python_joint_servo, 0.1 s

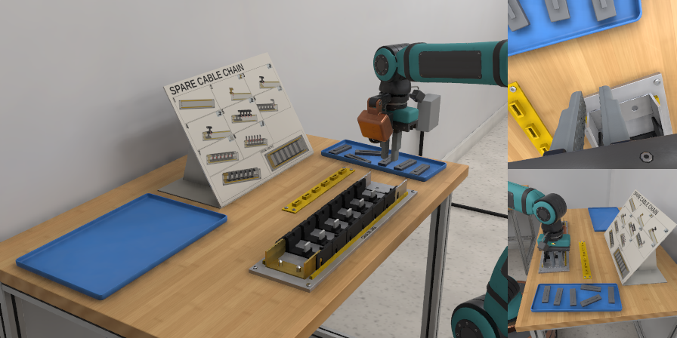R joints 12 -23 124 1 80 -109, 409 -69 924, 0 2 -100, -99 -12 0, 16. Camera -521 1189 1504, 70 -61 -37, -67 -75 -2
arm.servo_j([0.205, -0.404, 2.160, 0.016, 1.389, -1.899])
arm.gripper.move(0.016)

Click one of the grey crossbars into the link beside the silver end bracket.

arm.servo_j([0.344, -0.340, 2.127, -0.001, 1.353, -2.009])
